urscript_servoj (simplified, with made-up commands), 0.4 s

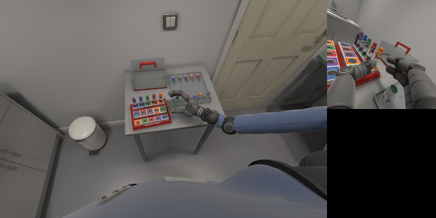R joints 42 60 -100 113 34 4 116, 651 -132 940, 66 75 -10, 72 -58 39, 25, tips 0 -25 177, 15 23 178, -15 23 179. Torso joints 870. Base. Head -8 57. Camera 123 -19 1672, 53 -7 -84, -14 -99 0
servoj([0.7359, 1.0499, -1.7452, 1.9736, 0.5884, 0.0681, 2.0286])
rq_move(212)
set_thumb([0.000, -0.025, 0.177])
set_index([0.015, 0.023, 0.178])
set_middle([-0.015, 0.023, 0.179])
set_torso([0.870])
set_base([0.000, 0.000, 0.0000])
set_head([-0.1416, 0.9999])

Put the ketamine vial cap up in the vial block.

servoj([0.9900, 1.1390, -1.8213, 1.9675, 0.1837, 0.1798, 1.6240])
set_index([0.015, 0.023, 0.179])
set_middle([-0.015, 0.024, 0.178])
set_base([0.000, 0.000, -0.0007])
set_head([-0.1416, 0.9970])
